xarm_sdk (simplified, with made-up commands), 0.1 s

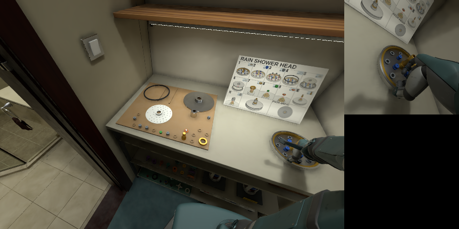R 417 -247 32, 2 -2 -100, 81 -59 3, 11, tips 18 28 106, 18 67 107, 7 42 71. Base. Camera 18 193 581, 68 17 -71, 24 -97 0
arm.set_servo_cartesian([417.2, -247.2, 32.3, 178.4, 0.4, 53.8])
arm.set_gripper_position(100)
arm.move_thumb(17.8, 28.1, 106.0)
arm.move_index(17.6, 66.9, 107.5)
arm.move_middle(6.7, 41.9, 71.4)
base.move(0.0, 0.0, 0.0)

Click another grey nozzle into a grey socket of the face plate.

arm.set_servo_cartesian([431.2, -196.2, 36.2, 178.8, 0.7, 60.8])
arm.set_gripper_position(116)
arm.move_thumb(17.8, 27.2, 106.0)
arm.move_index(17.4, 67.5, 107.1)
arm.move_middle(5.7, 43.3, 73.8)
base.move(-0.1, 0.0, 0.0)
